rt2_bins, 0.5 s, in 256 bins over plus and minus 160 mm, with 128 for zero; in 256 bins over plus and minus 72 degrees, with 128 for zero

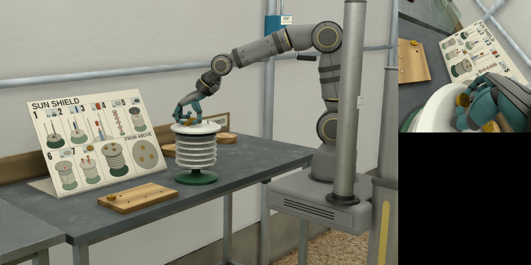R 428 251 1024, -1 0 -100, 85 52 -1, 14, tips 14 21 91, 14 58 92, 6 37 62. Base. Camera -687 1350 1355, 68 -70 -22, -72 -70 0

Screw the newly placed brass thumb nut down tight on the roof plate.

0 129 129 128 128 128 152 227 128 130 127 128 124 126 128 128 126 128 128 128
